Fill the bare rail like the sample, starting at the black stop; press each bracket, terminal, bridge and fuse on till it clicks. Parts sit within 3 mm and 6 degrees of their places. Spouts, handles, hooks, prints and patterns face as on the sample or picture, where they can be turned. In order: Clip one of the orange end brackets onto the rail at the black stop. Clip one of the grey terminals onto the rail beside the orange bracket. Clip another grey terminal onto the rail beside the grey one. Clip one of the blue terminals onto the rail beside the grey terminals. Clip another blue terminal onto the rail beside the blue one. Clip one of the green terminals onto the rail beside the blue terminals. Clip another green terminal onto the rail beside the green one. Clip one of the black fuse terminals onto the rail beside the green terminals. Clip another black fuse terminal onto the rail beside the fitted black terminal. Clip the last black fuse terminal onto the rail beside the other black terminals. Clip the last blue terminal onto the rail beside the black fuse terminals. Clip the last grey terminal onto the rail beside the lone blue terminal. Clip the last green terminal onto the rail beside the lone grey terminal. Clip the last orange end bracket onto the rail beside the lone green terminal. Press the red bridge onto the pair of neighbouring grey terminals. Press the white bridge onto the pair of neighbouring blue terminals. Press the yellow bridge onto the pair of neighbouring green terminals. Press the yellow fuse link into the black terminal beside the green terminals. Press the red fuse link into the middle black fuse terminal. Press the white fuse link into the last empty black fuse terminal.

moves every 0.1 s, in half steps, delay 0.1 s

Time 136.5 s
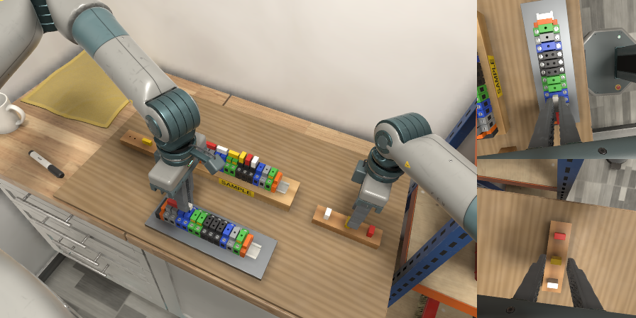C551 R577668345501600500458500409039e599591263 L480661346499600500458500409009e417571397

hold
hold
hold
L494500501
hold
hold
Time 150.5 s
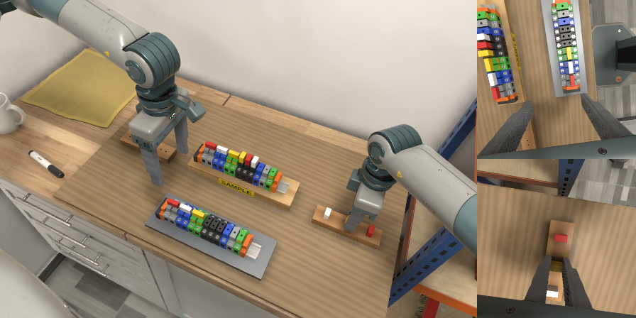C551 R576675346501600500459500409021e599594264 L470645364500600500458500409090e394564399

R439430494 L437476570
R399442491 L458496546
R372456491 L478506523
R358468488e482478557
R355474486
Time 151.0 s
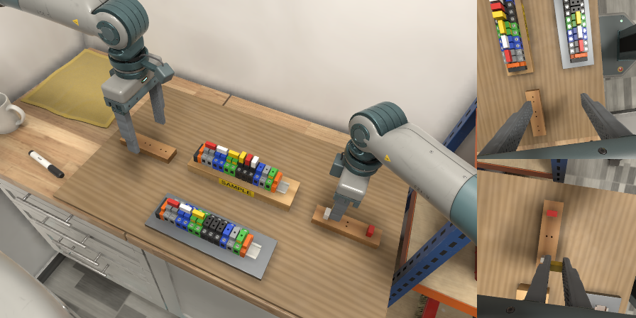C551 R561662345501600501458501409021e598588268 L457640378500600500458499409090e375565398

R354476485499502502500
R352478486
R354476488
R354476488e451484595
R354476488e439476601
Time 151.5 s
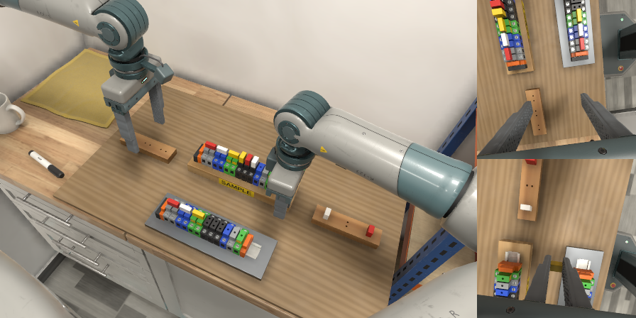C551 R530657342501600500458501409021e591584284 L457641379499600500458500409090e375565398

R354478488
R361484488
R390508490
R426534492
R461546496
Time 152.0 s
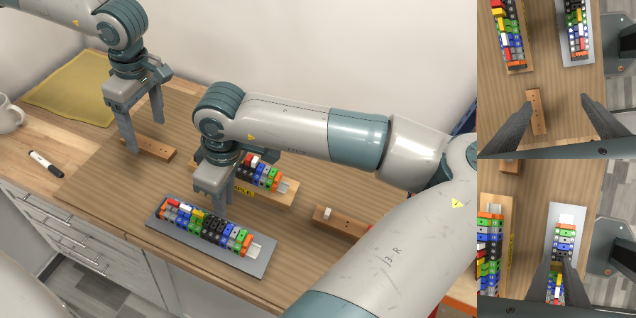C551 R499653340502600500458501409021e576580306 L457641379499600500458500409090e375565398

R484542498
R496526499
hold
hold
hold
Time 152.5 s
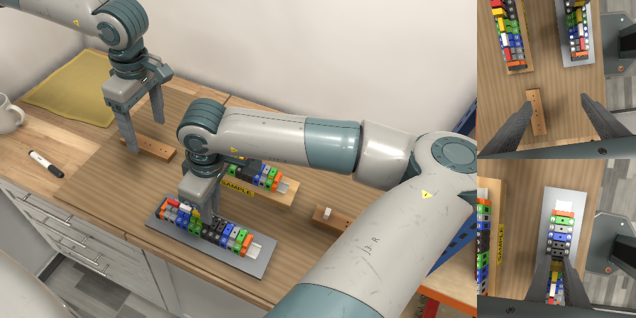C551 R494661340501600500458500409021e573586311 L457641379499600500458500409090e375565398

hold
hold
R502498497 L502498497
R504500495 L504498495
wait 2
R500498497
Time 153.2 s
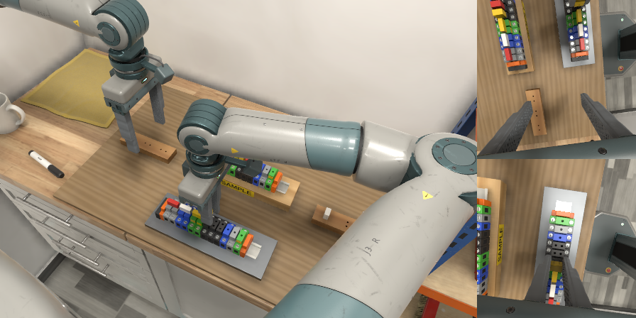C551 R494661339501600500458500409021e573586310 L457641378499600500458500409090e376565398

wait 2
R500500497
R497502498
R497506498
R497510498
R500512497
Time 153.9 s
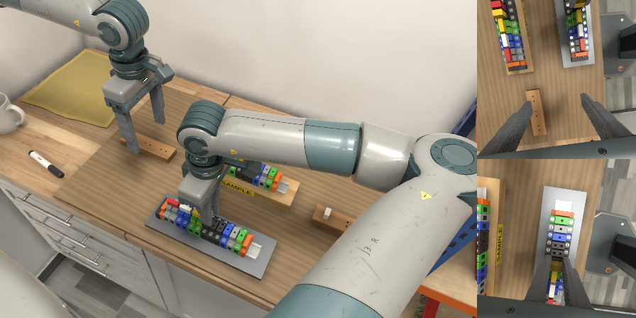C551 R494662339501600500458500409021e573586311 L457641378499600500458500409090e376565398

R500512497
R500512497
R500514497
R500512497
R500512497
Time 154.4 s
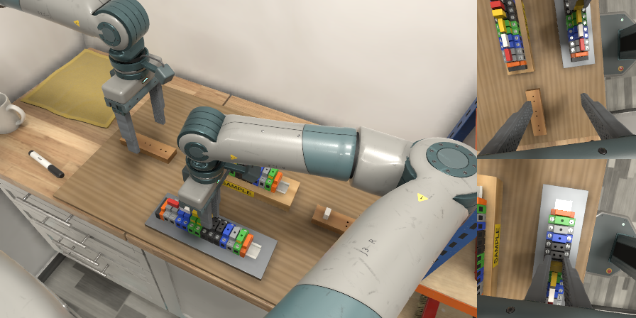C551 R494665339501600500458500409021e573588311 L457641378499600500458500409090e376565398

R500514497
R500520497
R500524497
R500500500500500500500
R500500497
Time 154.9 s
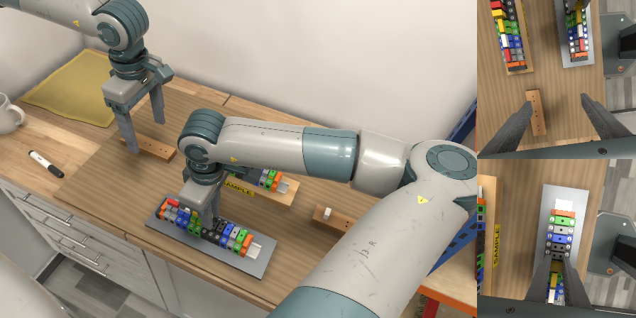C551 R494665339501600501458501409021e573589311 L457641378499600500458500409090e376565398

hold
hold
hold
hold
hold
R498498499
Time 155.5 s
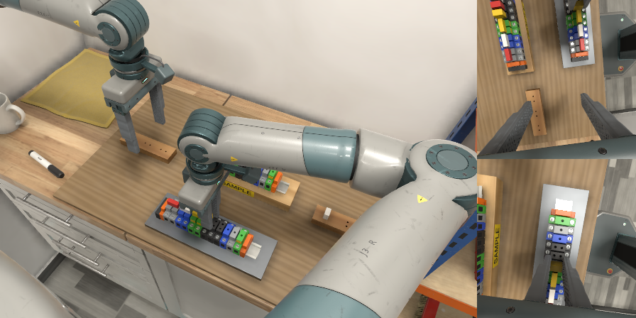C551 R494665339501600500458501409021e573589311 L457641378499600500458500409090e376565398

R498496499
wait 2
R500498497500500500513
R500500497
R500498497
R500496497
R500484497
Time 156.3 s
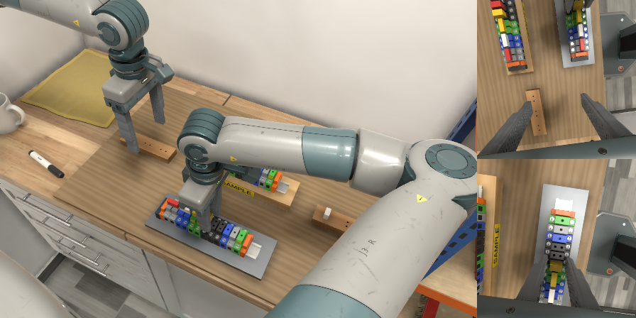C551 R494665339501600500458501409034e573589311 L457641378499600500458500409090e376565398

R502470497500500500506
R517456498
R540450497
R580464497
R615486497
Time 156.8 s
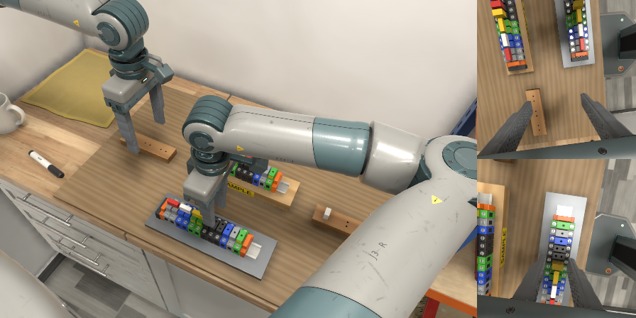C551 R498658339501600500458501409040e575585308 L457641379499600500458500409090e376565398

R640504497e579506389
R648512496e570512387
R648512496e561510389
R648512496e551510393
R647512498 Le502502501
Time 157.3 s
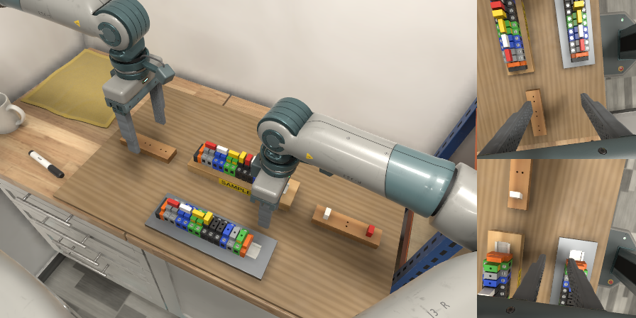C551 R529659339500600500458500409040e590585285 L457641378499600500458500409090e376565398

R647512498
R647510498
R647514498
R647512498
R644512498
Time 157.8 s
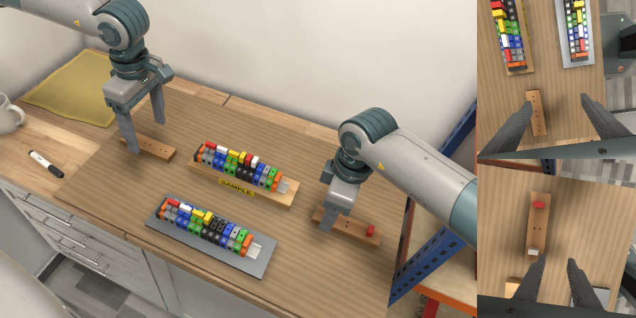C551 R561662339500600500458500409040e598587265 L457641378499600500458500409090e376565398

R631514499
R614518498
R578522499
R546524499
R517516500
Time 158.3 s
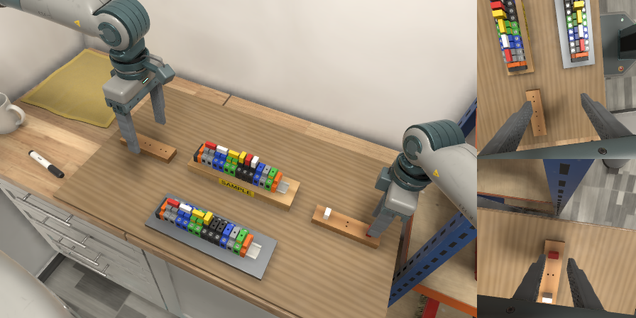C551 R587666339500600500458500409040e600590255 L457641378499600500458500409090e376565398

hold
R498500499
hold
hold
hold
hold
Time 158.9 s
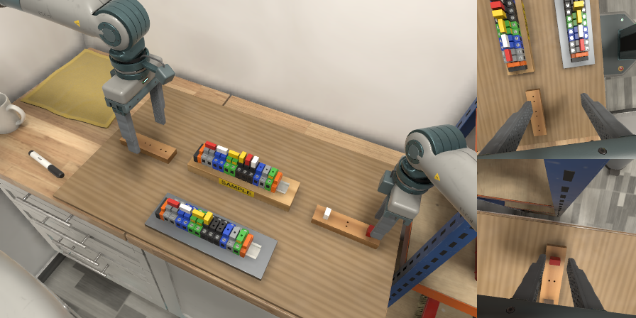C551 R588668339501600500458500409040e601591255 L457641378499600500458500409090e376565398

R494496501
hold
hold
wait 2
R499514502
R498530503
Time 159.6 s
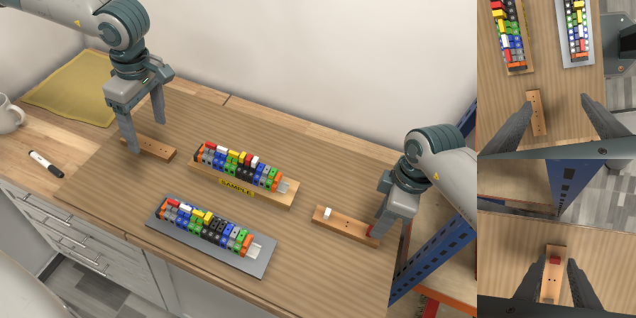C551 R588668340501600500458501409040e600591255 L457641378499600500458500409090e376565398

R498542503500498500500
R499540502
R498528499
R500516497500500500460
hold
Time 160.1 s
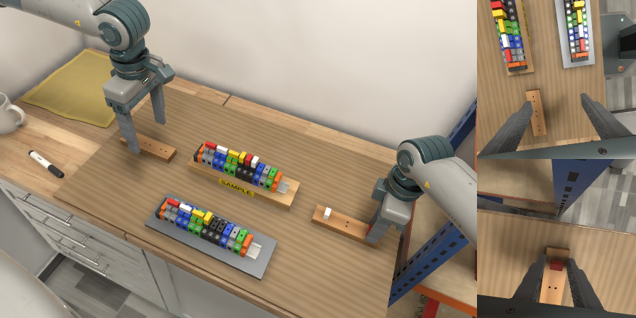C551 R588676340501600500459500409040e600595257 L457641378499600500458500409090e376565398

R498500499
hold
R498498499
R498486499
R496470499
R483444500
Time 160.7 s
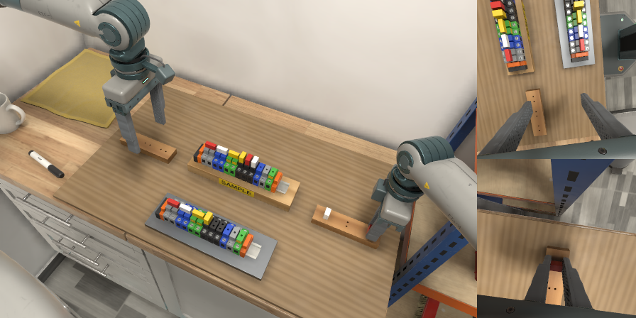C551 R588675340501600500459500409021e600595257 L457641378499600500458500409090e376565398

R462428497e500466507 Le502504501
R422428497
R385440496
R358456496
R348466496
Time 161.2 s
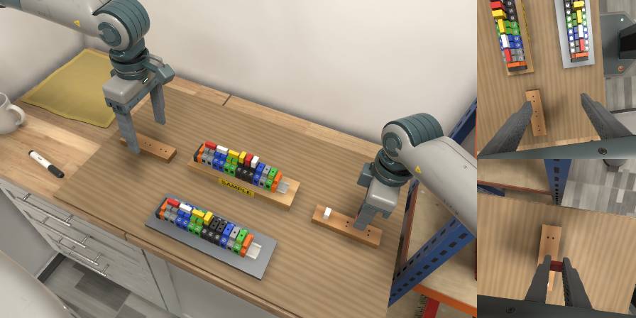C551 R574662340501600500459501409021e600589258 L457641378499600500458500409090e376565398

R345474493499502502500e482482567
R342476494
R342478494
R342476494
R343478492
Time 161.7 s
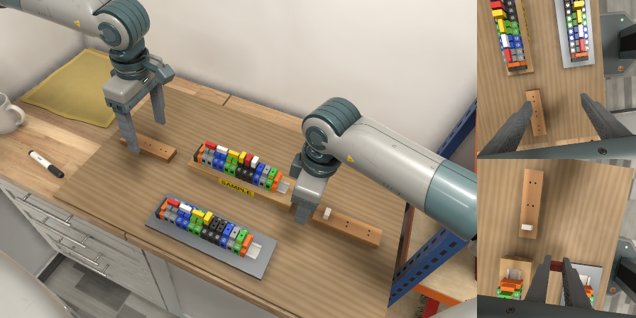C551 R540657339501600500458501409021e596585273 L457641378499600500458500409090e376565398

R345478493e443478612
R346480494
R351486495
R376508495
R408530496
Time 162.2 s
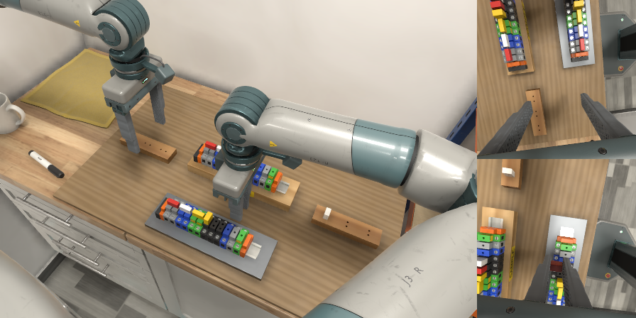C551 R507653338501600500458501409021e583580297 L457641378499600500458500409090e376565398

R447542497
R476540499
R494526498
R500512497
hold
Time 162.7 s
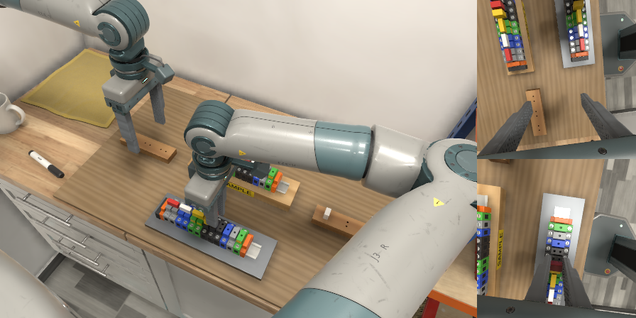C551 R497660338501600500458500409021e575585308 L457641378499600500458500409090e376565398

hold
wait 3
R502498497
hold
hold
hold
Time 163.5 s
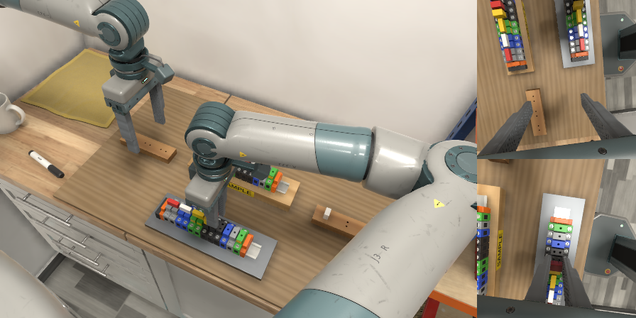C551 R498661338501600500458500409021e576586307 L457641378499600500458500409090e376565398

R500500497
R501504498
R502508497
R502512497
R500512497
R500512497
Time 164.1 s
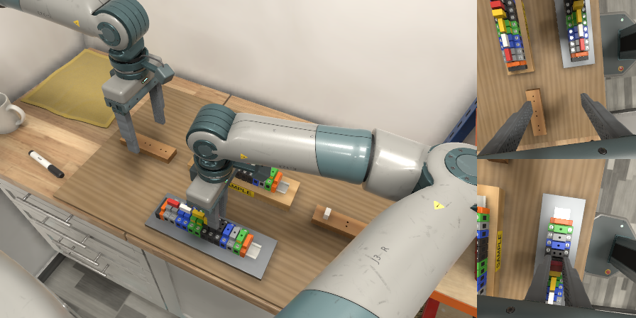C551 R498662338501600500458500409021e576587307 L457641378499600500458500409090e376565398

R498512499
R500512497
R500514497
R500512497
R500514497
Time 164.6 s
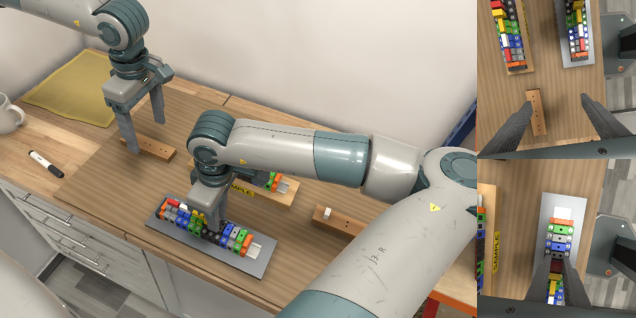C551 R498665338501600500458500409021e576589307 L457641378499600500458500409090e376565398

R500520497
R501524498
R500498500500500500500
R501498498
hold
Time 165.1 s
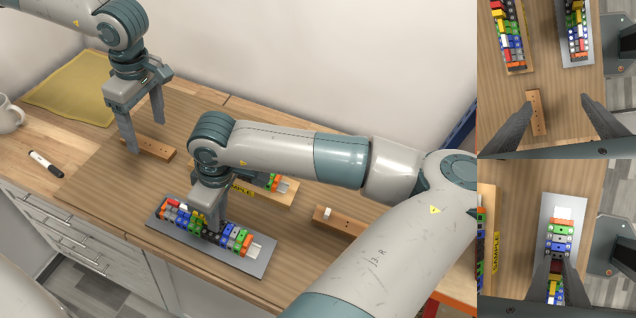C551 R498665338500600500458500409021e576589307 L457641378499600500458500409090e376565398

hold
hold
hold
R500496497
R500494497
hold
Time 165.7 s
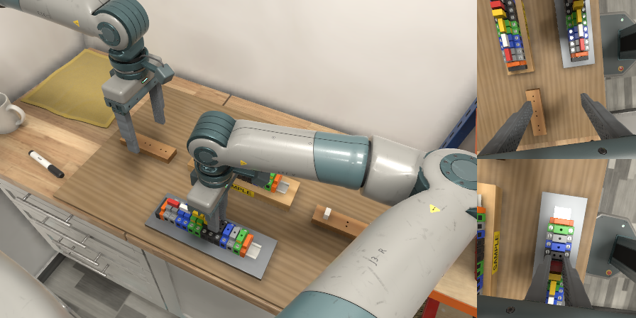C551 R498665338500600500458500409021e576589307 L457641378499600500458500409090e376565398

hold
hold
R500496497500500500513
R500498497
hold
R500496497
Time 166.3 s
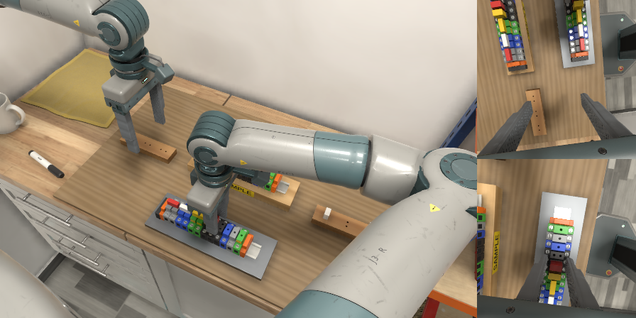C551 R498665338501600500458500409034e576589307 L457641378499600500458500409090e376565398

R501484498
R503468500500500500506
R514452501
R536442505
R576454512
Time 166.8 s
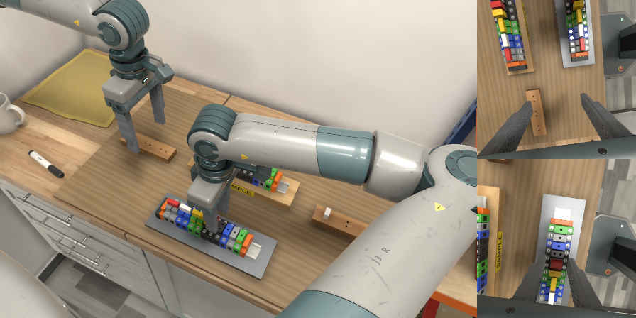C551 R499661338500600500458500409040e577586306 L457641378499600500458500409090e376565398

R614478518
R636502522e564506405
R645516524e558516406
R646524525e545514416
R646526525
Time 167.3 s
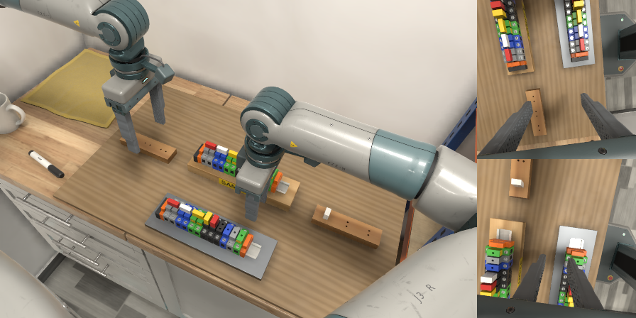C551 R522656342500600500458500409040e588584290 L457641378499600500458500409090e376565398

R644526526
R642524524
R632530521
R614532518
R579532515
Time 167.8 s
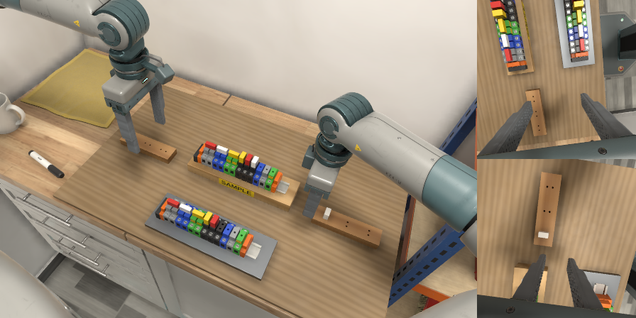C551 R553662348500600500458499409040e595589274 L457641378499600500458500409090e375565398

R547528508
R518518503
R504508501
hold
hold
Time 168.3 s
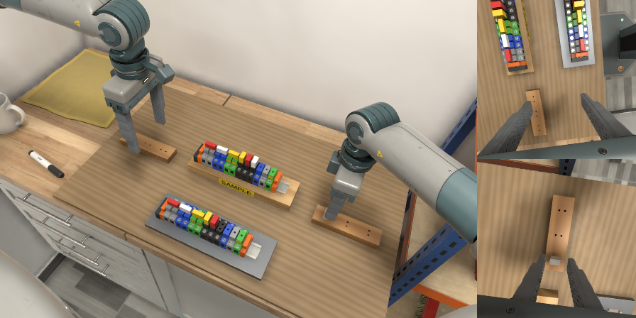C551 R565668350500600500458500409040e596592272 L457641378499600500458500409090e376565398

hold
hold
hold
R496496499
hold
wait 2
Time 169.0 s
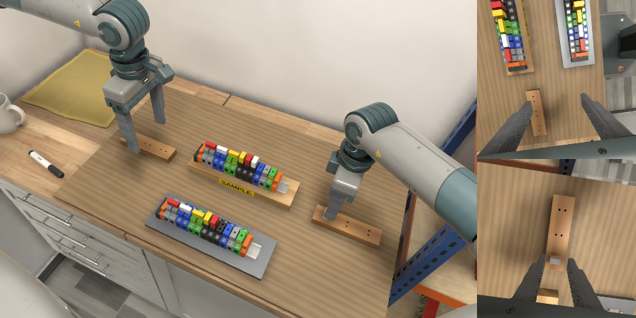C551 R564668351501600500458500409040e596592272 L457641378499600500458500409090e376565398

R499514502
R499532502500498500500
R497542500
R498540499
R498528499
R498516499501500498460
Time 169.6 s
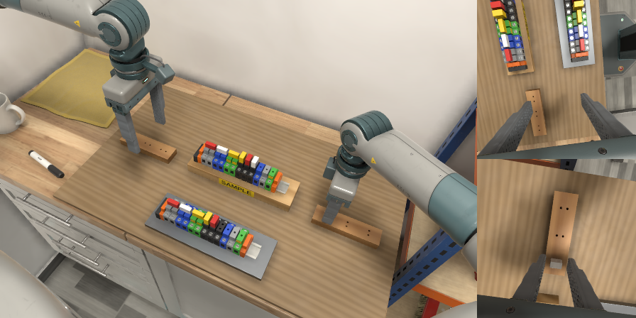C551 R564674351500600500458500409040e596595273 L457641378499600500458500409090e376565398

Re497500508
hold
hold
R498498499
R498484499
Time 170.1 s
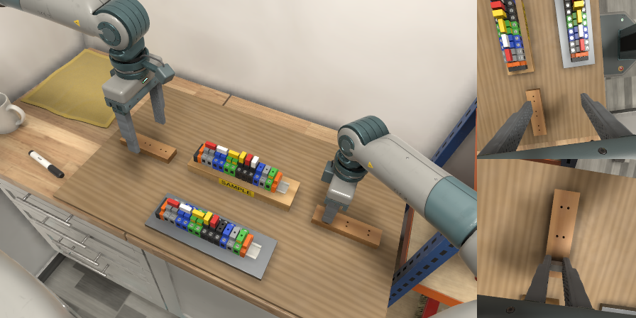C551 R564676351501600500459500409021e596595273 L457641378499600500458500409090e376564398

R497470498
R479448494
R455436486
R416436479
R382444471e488470533
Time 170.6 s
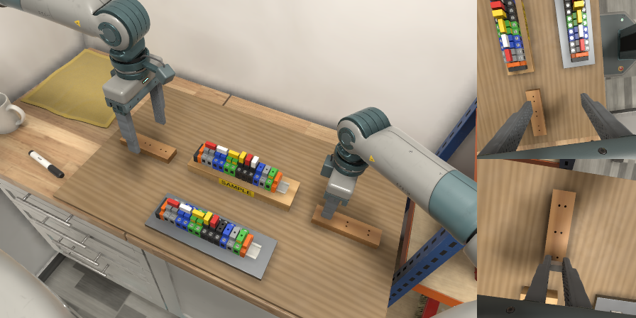C551 R561669350501600500458501409021e596592273 L457641378499600500458500409090e376565398

R361454465499500502500e480476550
R352458464e473474560
R350460462
R350462462499502502500
R350460462
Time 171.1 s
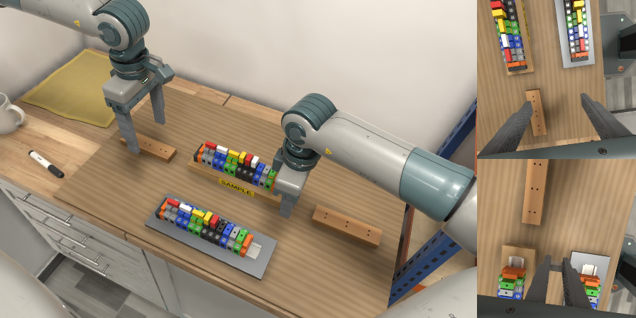C551 R533659344501600501458501409021e592586283 L457641378499600500458499409090e376565398

R355466463
R378494469
R408520476
R446538485
R475538494
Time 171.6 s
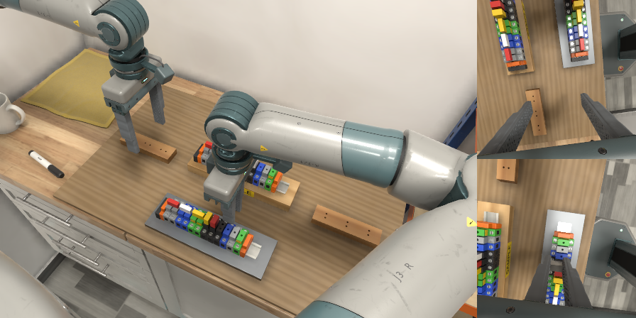C551 R504655337501600500458501409021e581583301 L457641378499600500458500409090e376565398

R492526497
hold
hold
hold
hold
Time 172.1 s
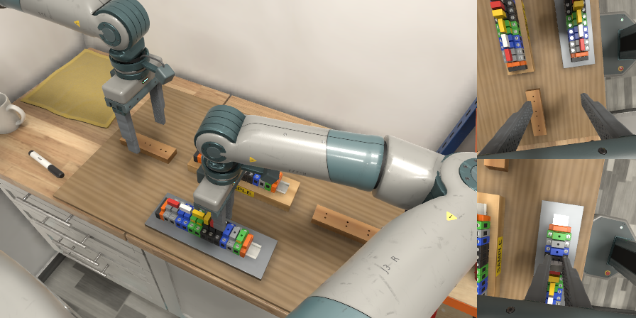C551 R501661336500600500457500409021e579587304 L457641378499600500458500409090e376565398

hold
R501500498
hold
R501500498
R501498498
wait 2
R500500497
R500504497
R500508497500498500500e500502500
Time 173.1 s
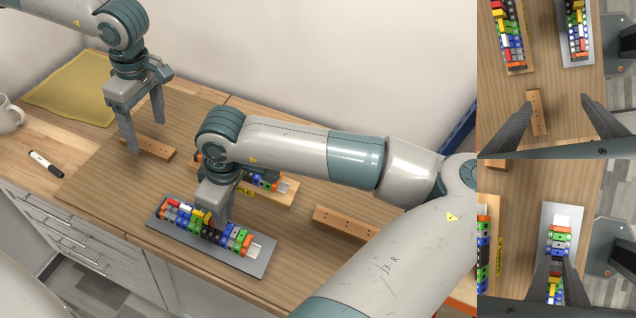C551 R502661336501600500458500409021e579587303 L457641378499600500458500409090e376565398

R500512497
R500512497
R500512497
R500512497
R500512497
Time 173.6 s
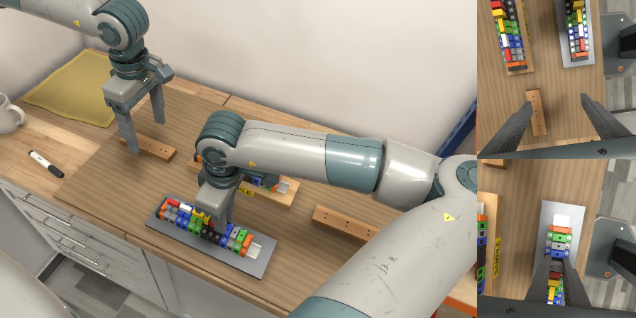C551 R502664336501600500458500409021e579588303 L457641378499600500458500409090e376565398

R500514497
R500514497
R500514497
R500520497
R500524497
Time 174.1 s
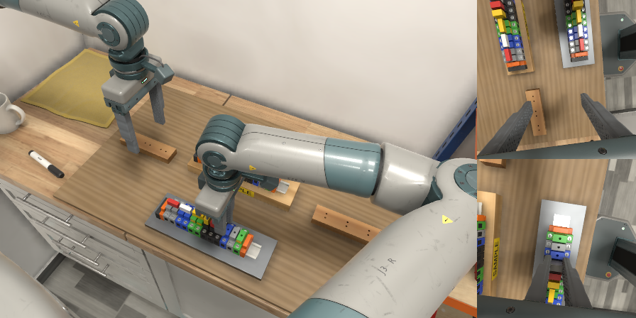C551 R502665336501600500458501409021e579590303 L457641378499600500458500409090e376565398

R501500498
hold
hold
hold
hold
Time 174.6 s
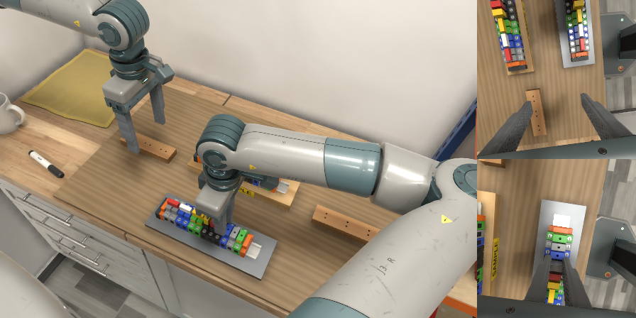C551 R502665336500600500458500409021e579590303 L457641378499600500458499409090e376565398

hold
R500498497
R500496497
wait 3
R500498497500500500513
R500500497
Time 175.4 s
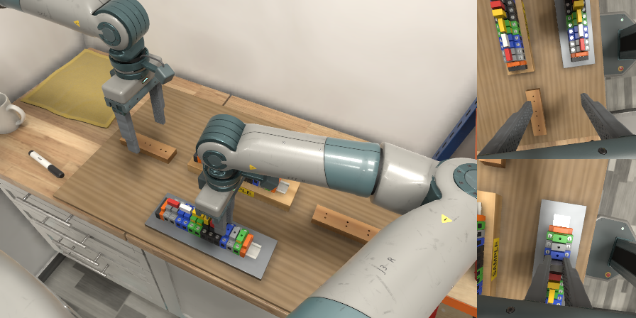C551 R502665336501600500458500409021e579590303 L457641378499600500458500409090e376565398

hold
R500496497
R498482499
R502466497500500500540
R514446491500500500540
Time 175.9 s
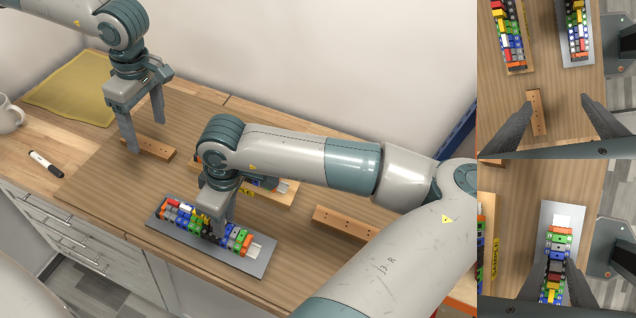C551 R502665336500600500458500409034e579589303 L457641378499600500458500409090e376565398

R534432481500500500526
R568426466
R597428451e563458390
R617432441e571464363
R623434437e565472354
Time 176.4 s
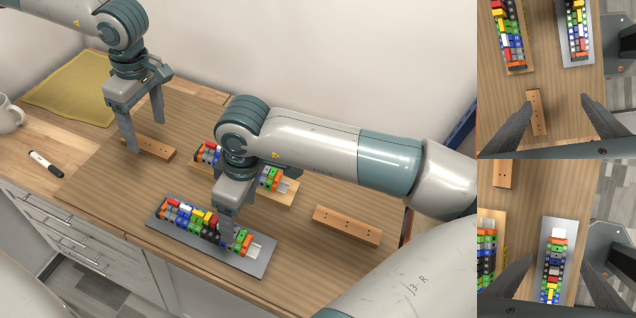C551 R512651331500600500458500409089e587581292 L457641379499600500458500409090e376565398

R617444441e554486358
R604456448e539490374
R576478462e526500409
R549496475e514506445
R522504487e507510478
